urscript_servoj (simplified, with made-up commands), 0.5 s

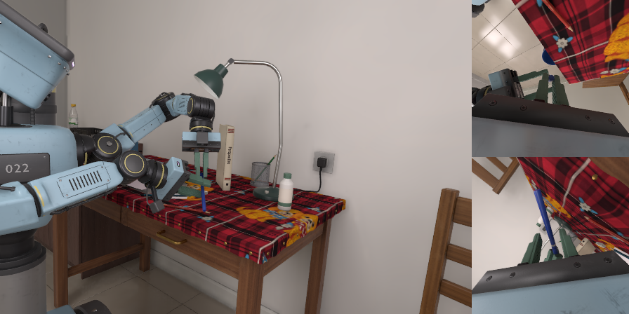R joints 79 -17 -78 80 -130 35 -26, 359 369 104, 19 93 -32, -62 -14 -77, 35. L joints 33 123 -20 124 128 -63 162, 321 398 134, 37 -23 -90, 57 82 3, 9. Torso joints 15. Camera 981 -156 319, -68 72 -15, 71 70 7
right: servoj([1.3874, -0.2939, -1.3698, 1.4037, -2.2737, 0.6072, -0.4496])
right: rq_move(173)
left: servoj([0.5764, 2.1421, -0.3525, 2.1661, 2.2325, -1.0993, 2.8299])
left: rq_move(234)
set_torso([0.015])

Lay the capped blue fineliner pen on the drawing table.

right: servoj([1.3834, -0.2447, -1.3564, 1.4853, -2.2871, 0.6384, -0.4253])
right: rq_move(171)
left: servoj([0.5926, 2.1356, -0.3752, 2.1604, 2.2317, -1.0951, 2.8168])
left: rq_move(254)
